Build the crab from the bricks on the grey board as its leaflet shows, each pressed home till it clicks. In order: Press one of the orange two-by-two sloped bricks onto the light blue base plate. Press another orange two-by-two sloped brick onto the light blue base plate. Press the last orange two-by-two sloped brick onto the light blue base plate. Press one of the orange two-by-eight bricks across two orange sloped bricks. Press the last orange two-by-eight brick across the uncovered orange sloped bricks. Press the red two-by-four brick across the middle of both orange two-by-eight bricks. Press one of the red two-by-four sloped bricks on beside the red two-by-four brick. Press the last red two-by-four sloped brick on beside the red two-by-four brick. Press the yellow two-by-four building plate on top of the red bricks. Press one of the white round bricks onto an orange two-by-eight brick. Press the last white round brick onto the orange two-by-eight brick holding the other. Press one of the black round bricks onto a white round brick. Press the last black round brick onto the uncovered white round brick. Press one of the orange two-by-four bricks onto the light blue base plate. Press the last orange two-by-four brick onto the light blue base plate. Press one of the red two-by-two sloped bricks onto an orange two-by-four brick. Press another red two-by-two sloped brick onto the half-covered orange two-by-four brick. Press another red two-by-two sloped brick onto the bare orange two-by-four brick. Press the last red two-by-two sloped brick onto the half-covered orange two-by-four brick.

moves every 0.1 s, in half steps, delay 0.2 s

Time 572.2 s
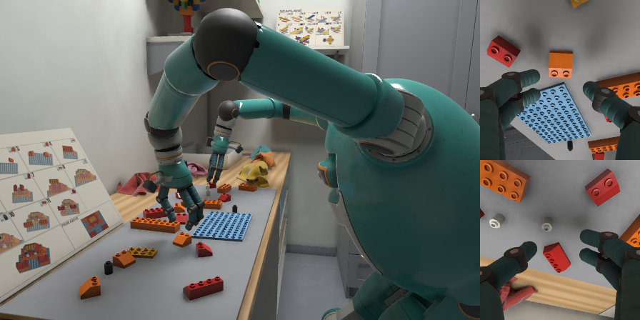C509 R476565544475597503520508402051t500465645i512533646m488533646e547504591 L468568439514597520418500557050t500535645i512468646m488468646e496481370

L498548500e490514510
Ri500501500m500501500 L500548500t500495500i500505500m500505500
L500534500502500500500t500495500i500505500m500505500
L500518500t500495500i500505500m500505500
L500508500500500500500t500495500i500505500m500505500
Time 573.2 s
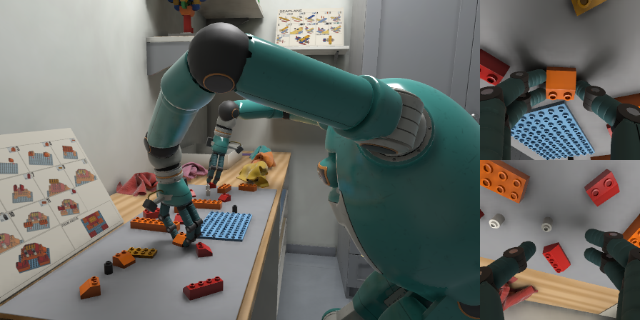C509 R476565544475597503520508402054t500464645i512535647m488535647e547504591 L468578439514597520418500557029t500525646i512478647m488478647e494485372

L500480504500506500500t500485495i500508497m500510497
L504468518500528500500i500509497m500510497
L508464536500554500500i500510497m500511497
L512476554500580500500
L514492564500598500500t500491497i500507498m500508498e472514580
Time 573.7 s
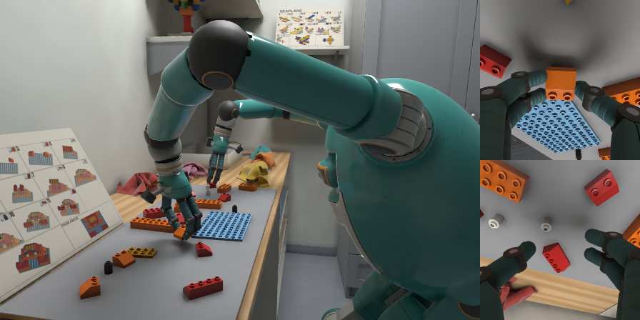C509 R476564544475597503520508402054t500464645i512535647m488535647e547504591 L470572444519597515437500578026t500523645i512479647m488479647e493484375

L516500570500606498500t500490497e474514596
L516498570498608500500t500489496i500509497m500509497e478520598
L518498570500608500500t500487496i500510497m500511497e486518596
L518500570500606500500
L520502568500606500500
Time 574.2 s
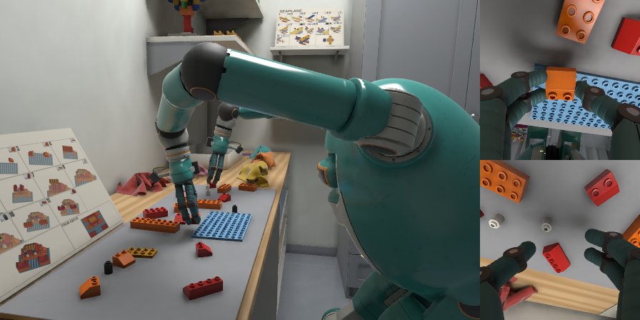C509 R476564544475597503520508402054t500464645i512535647m488535647e547504591 L473571461524597495520500598027t500523645i512479647m488479647e487489399

L518498570500608500500
L520500568500608500500
L520500566500606500500e516502578
L518502564500602500500
L516506558500592500500
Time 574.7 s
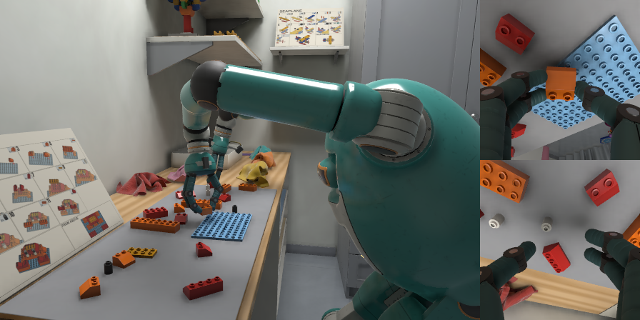C509 R476564544475597503520508402054t500464645i512535647m488535647e547504591 L479571480507597477596500527026t500523645i512479647m488479647e489492423

L514510542500568500500
L506510524500538502500
L502506510500516500500t500489497i500508498m500509497
Lt500491497i500507498m500508497
hold
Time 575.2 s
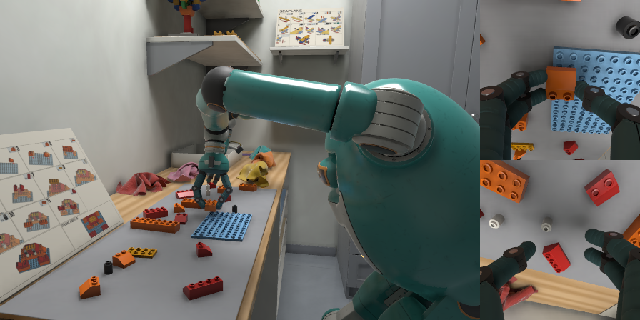C509 R476565544475597503520508402054t500464645i512535647m488535647e547504591 L481573488496597476599500484027t500523645i512479647m488479647e492494432

hold
L504504496502500500500
L506510492
L506512494502500500500
L502512498
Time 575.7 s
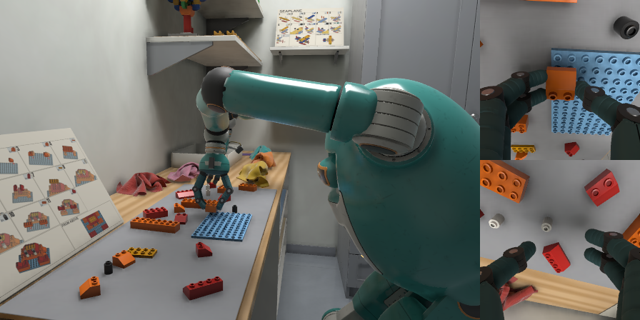C509 R476565544475597503520508402054t500464645i512535647m488535647e547504591 L482574487496597477599500484027t500523645i512479647m488479646e491494431

L500512498
L500512498
L500508500
Lt500489497i500508498m500509498
Lt500488496i500509497m500510497
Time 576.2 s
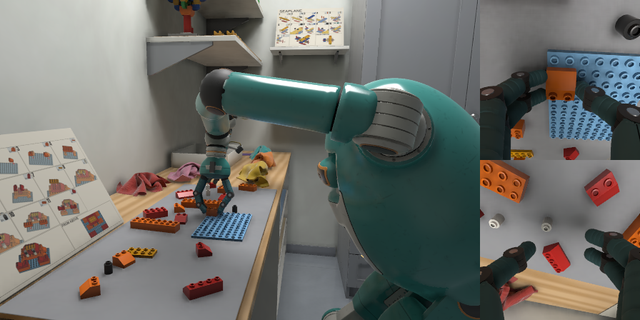C509 R476565544475597503520508402054t500464645i512535647m488535647e547504591 L482576487496597478599500484026t500523645i512479646m488479646e491495430

Lt500486496i500510497
Lt500490497i500507498m500508498
L500504500t500497499i500502499m500503499
L500502500t500501500i500499500m500499500
L498500500t500502500i500498500m500498500
L498494500502502498500t500503500i500497500m500497500
L498484500508500498500i500497500m500497500
L498476498512500498500t500502500
L498474498516500498500t500501500i500498500m500498500
L496478498518500496500
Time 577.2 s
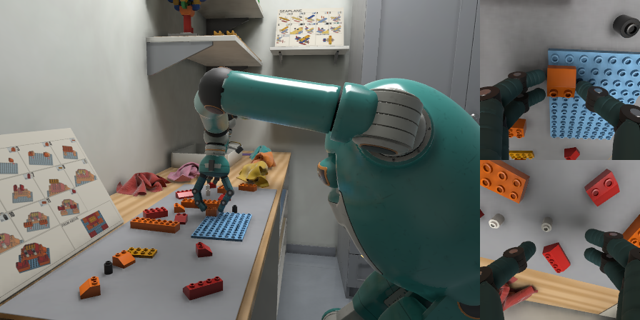C509 R476565544475597503520508402054t500464645i512535647m488535647e547504591 L481573487497598483599500484034t500527645i512475646m488476646e490494427

L484488500518498496500m500499500
L472498504518498496500m500499500
L472502504514500496500
L478506504510500498500
L488512502
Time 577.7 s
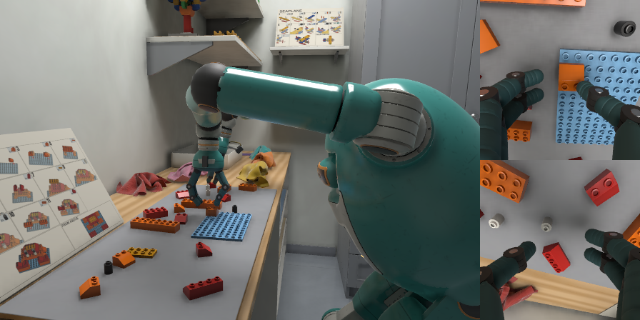C509 R476565544475597503520508402054t500464645i512535647m488535647e547504591 L476571488501600499599499484036t500527645i512474646m488474646e488494418

L496516500502500500500
L500526500
L498532500
L500532500
L500530500
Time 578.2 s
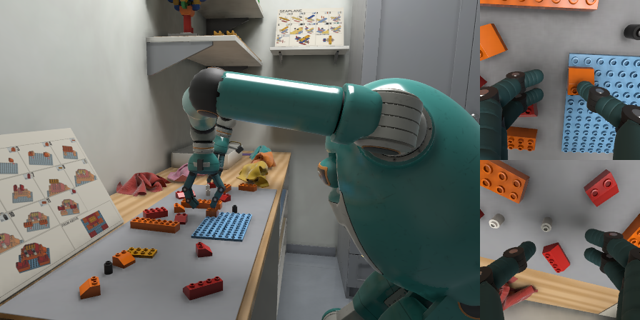C509 R476564544475597503520508402054t500464645i512535647m488535647e547504591 L475573488502600501599499484036t500527644i512474646m488474647e487496417

L498532500t500500502
L498526500t500501503e500504504
L498506500e502490500
L498488500
L498486500t500501502
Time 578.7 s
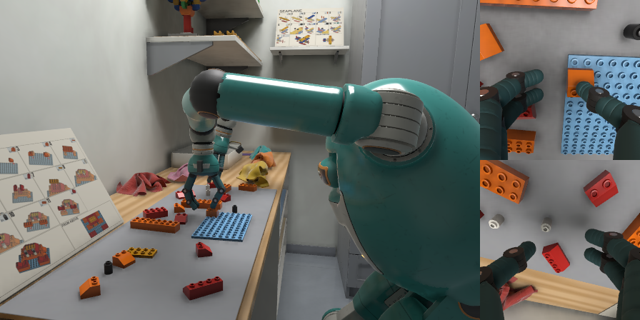C509 R476564544475597503520508402054t500464645i512535647m488535647e547504591 L476573488503600500599497484035t500526645i512474646m488474647e487496418

hold
Lt500500499
L500498500
R498500498 L500498500t500502499i500497500m500497500
R494500488 L500490498t500509499i500491500m500491500
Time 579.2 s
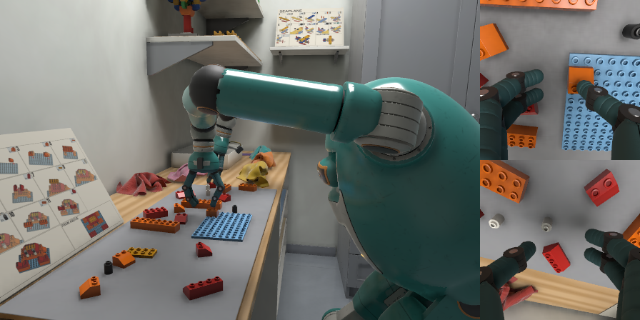C509 R476565544475597503520508402054t500464645i512535647m488535647e547504591 L475571488501600501599499484036t500527646i512474646m488474647e488494417

R488502472 L496484488500494500500
R472504438 L480482454504478500500t500506500m500494500
R456508406 L464484416508462500500
R446508384 L450492382512446500500
R444508378e402522416 L442498364514438500500e508486362
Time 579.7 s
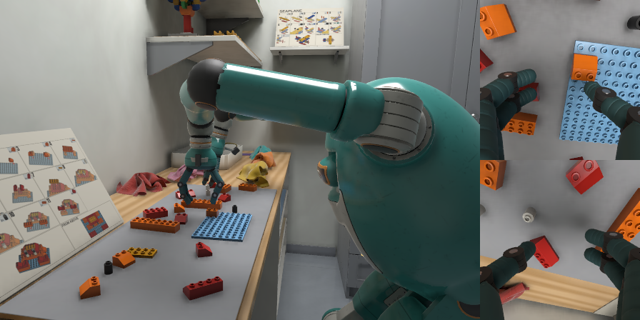C509 R468566529475597502520508402054t500464645i512535647m488535647e536508584 L470567476500600505600500505053t500536646i512466646m488466647e487492407

R448508380e412516410 L442500360512434502500
R454506392e426514410 L444498360512434506500
R466504424e454508436 L442500360510434508500
R480504458 L442504360510434508500
R492502484 L444508364508436508500
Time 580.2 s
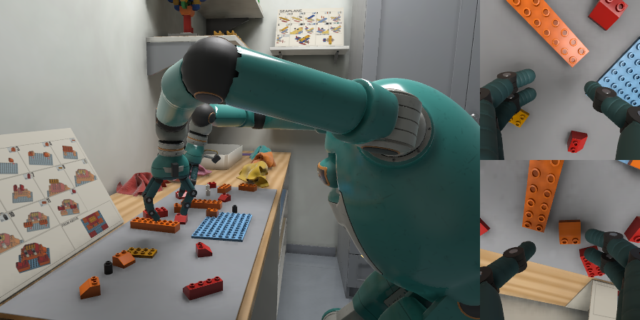C509 R457567503475597503520508402054t500464645i512535647m488535647e514512562 L456567442491599513582500557053t500536646i512465646m488466647e493489371

R498500496 L448514372508440508500
L460518404504454508500
L476520442502472506500
L488512478
L496504494
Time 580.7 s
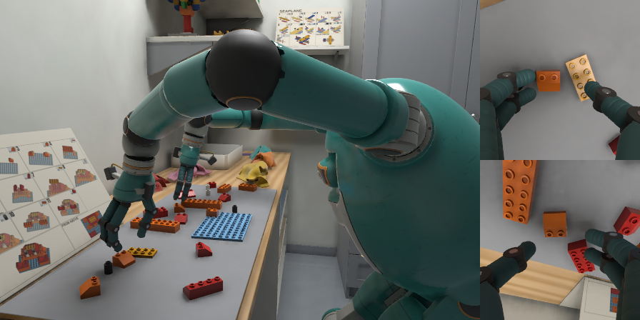C509 R456567501475597503520508402054t500464645i512535647m488535647e513513560 L444571414479597512548500588053t500536646i512465646m488466647e503491354

R500500500500498500500
hold
hold
L500500500
hold
L498498496498498498500
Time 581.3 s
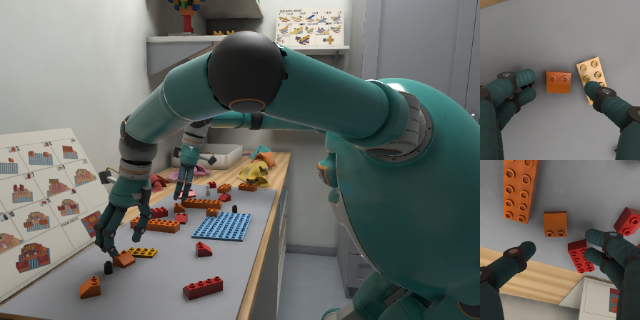C509 R455567501475597502521508403054t500464645i512535647m488535647e513513560 L443571413479597512547500588053t500536646i512465646m488466647e503492354

L494492490496498492500
L488492480492500484500
L480496468486500474500
L480504466486500472500
L486512476490500480500
L494518486494500488500
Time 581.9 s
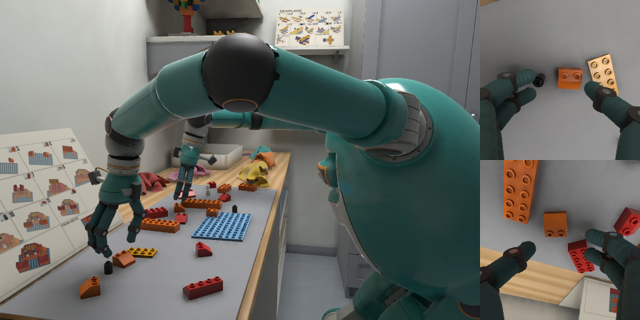C509 R455568501475597503521508402054t500464645i512535647m488535647e513513560 L440571406495600503547500588053t500536646i512465646m488466647e498493360

L498520494
L498518498
L500512500
L496512498e496498504
L492512498
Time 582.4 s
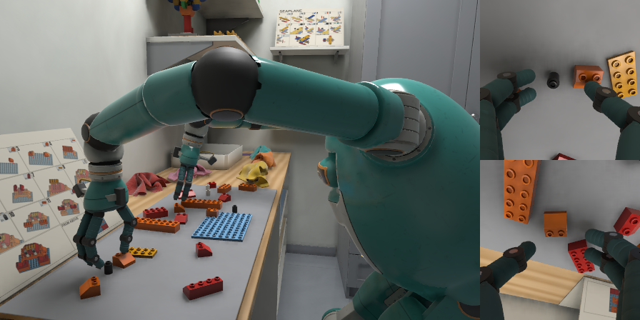C509 R456567501475597503521508403054t500464645i512535647m488535647e513513560 L439574405500600501547499588053t500535645i512465646m488466647e496495362

L486512498
L482510496
L476510494
L474504496
L476504498
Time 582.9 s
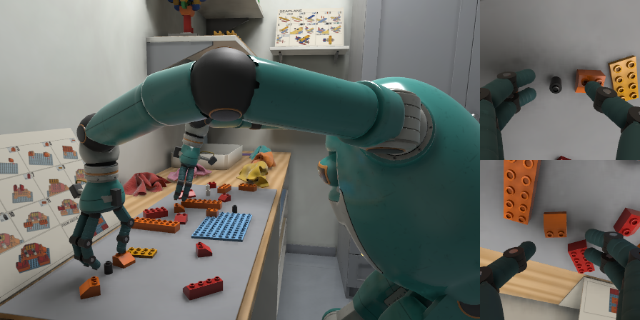C509 R456568501475597503521508403054t500464645i512535647m488535647e513512560 L435575404501600501547498588054t500537645i512465646m488466647e495496365

L476504498
L478506496
L482506496t500499500
L488500496498500502500
L492494498
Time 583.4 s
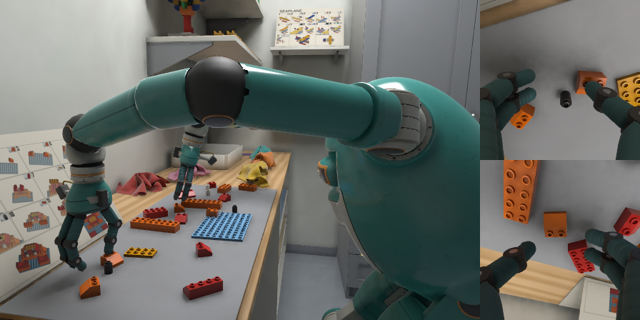C509 R456567501475597503521508403054t500464645i512535647m488535647e513512560 L430575403501600501547499588054t500537645i512465646m488466647e493498369

L496482500
L500470502
L502470500
hold
hold
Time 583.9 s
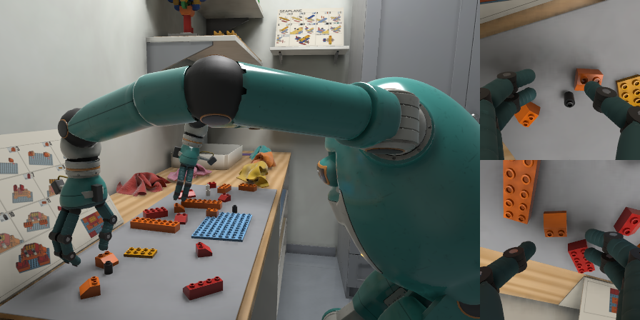C509 R456567501475597502521508403054t500464645i512535647m488535647e513512560 L429570403500600500547500588053t500536645i512465646m488466647e493495369

hold
hold
L508504514506500512500
L516510528512500524500
L522510534514500528500
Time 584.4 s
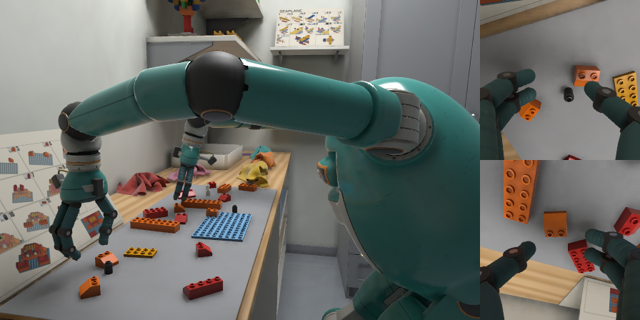C509 R455568501475597502521508402054t500464645i512535647m488535647e513512560 L430570405494600503547500588053t500536645i512465646m488466647e494495367

L520510534514500526500
L512506522510500516500
L506502508
L500500502502500502500
hold
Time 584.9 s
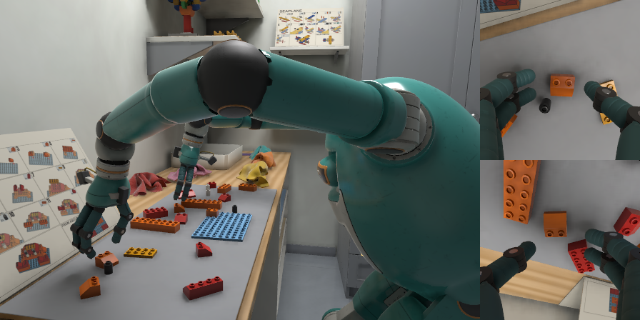C509 R455567501475597502521508402054t500464645i512535647m488535647e513512560 L433571411479597511547500588053t500536645i512465646m488466647e499493358

hold
L506508500t500496500i500504500m500504500
L510518498500502498500t500495500i500505500m500505500
L508530498t500495500m500505500e500502502
L504536500t500495500i500505500m500505500e498506502
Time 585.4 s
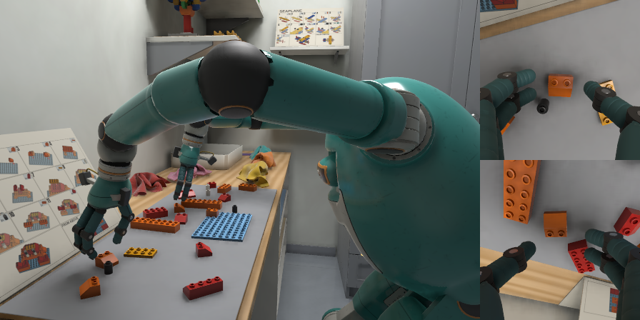C509 R455567501475597503521508402054t500464645i512535647m488535647e513512560 L434573411479597511547500588048t500533646i512468646m488468647e500494358

L502526502t500495500i500505500m500505500
L500514500t500495500i500505500m500505500
Lt500495500i500505500m500505500
Lt500495500i500505500m500505500
Lt500495500i500505500m500505500
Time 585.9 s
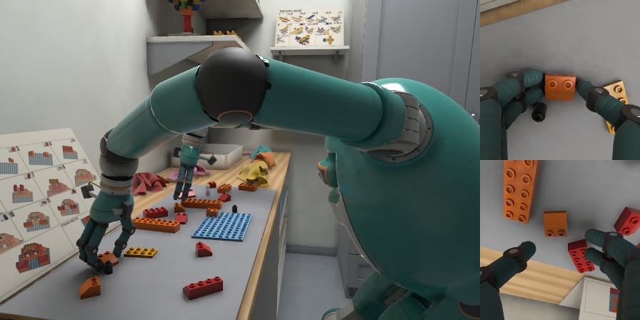C509 R456567501475597503521508403054t500464645i512535647m488535647e513513560 L435579411479597512547500588033t500525646i512475646m488474647e499495358

L500502502t500495500i500505500m500505500
L500492502t500500499i500499500m500505500
L502480502t500499500i500501500m500501500
L502466502500502500500t500494498i500504499m500503499
L508464508500506500500t500488497i500509498m500506498
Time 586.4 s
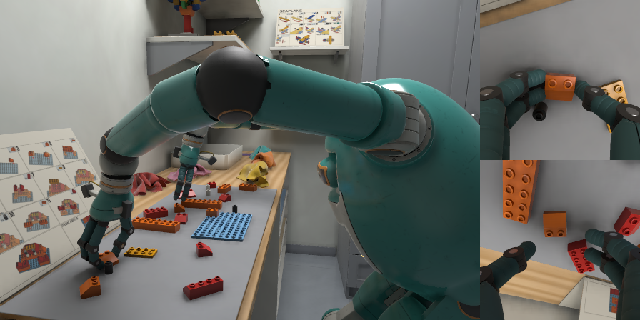C509 R455568501475597503521508402054t500464645i512535647m488535647e513513560 L435576411479597512548500588030t500524646i512477647m488477647e499495358

L532476532500526500500t500485495i500511497m500510497
L558492558500548500500
L578498582500568500500i500511497m500511497
L590500596500578500500e490494518
L596502602502582498500e482496530
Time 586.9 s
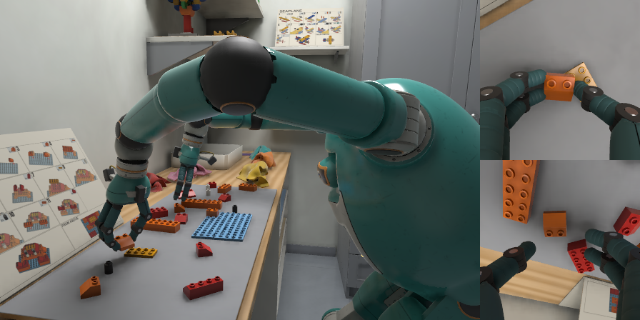C509 R455567501475597503521508403054t500464645i512535647m488535647e513513560 L446571423483597517573500568026t500521645i512478647m488477647e500493357

L598502602502582498500
L596502600500580498500
L590508594500576498500
L566510570502556498500
L540512540500534500500e484506532
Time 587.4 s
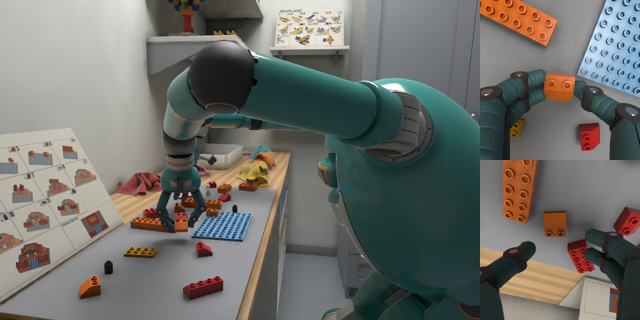C509 R455568501475597503521508402054t500464645i512535647m488535647e513513560 L474572452502597525600499495026t500521645i512478647m488477647e494493368

L516506518500516500500e492500516
L504502506e498498506
hold
hold
L502504500502496502500
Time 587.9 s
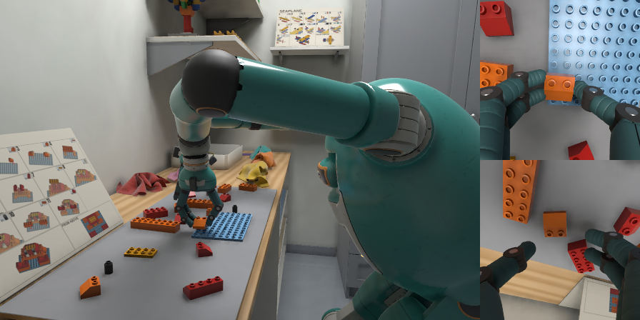C509 R455567501475597503521508403054t500464645i512535647m488535647e513513560 L477573455504597524599499484026t500521645i512478647m488477647e492494373

L502508502502494504500
L502510500502494502500
L502510500
L500510500500498502500
L500510500500500502500
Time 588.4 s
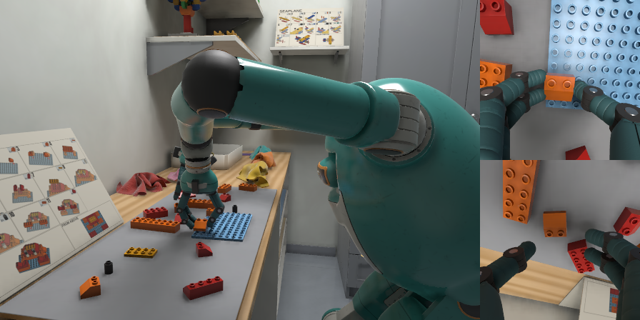C509 R455568501475597503521508403054t500464645i512535647m488535647e513513560 L478575455502597526599501488026t500521645i512478647m488477647e492495372

L500508500
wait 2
L498504500t500493498i500506498m500505498
Lt500499500i500501500m500500501
L498500500498500500500t500501500i500498500m500498500
L496496500496500500500t500502500i500497500m500497500
L496484502492500500500t500503500i500496500m500496500
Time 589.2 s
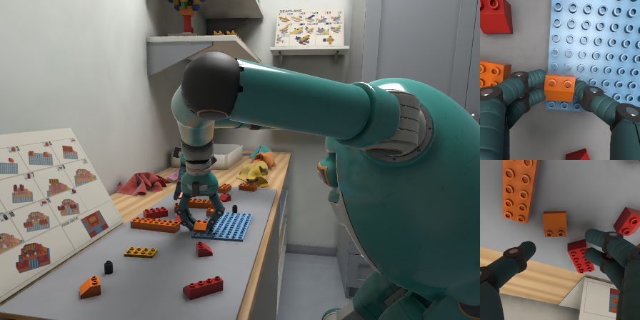C509 R456568501475597503521508403054t500464645i512535647m488535647e513513560 L478576455501597526599502488028t500522646i512477647m488477647e492495372

L498474502488502500500
L500472502484502502500m500499500
L496476502480502502500t500502500
L484486504478502500500i500501500
L472496504480502500500i500501500
